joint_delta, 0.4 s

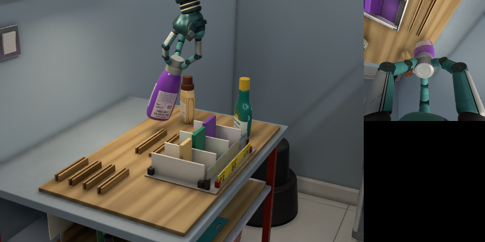R joints 26 68 28 4 -115 7, 627 -264 1111, 30 -17 -94, 79 -51 35, 36, tips 0 -26 152, 22 13 151, -23 13 151. Torso joints 827. Base. Camera 734 1192 1519, -8 -92 -38, -100 8 0

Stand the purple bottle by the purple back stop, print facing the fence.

R515499531706494863485t500530484i469479478m531478478
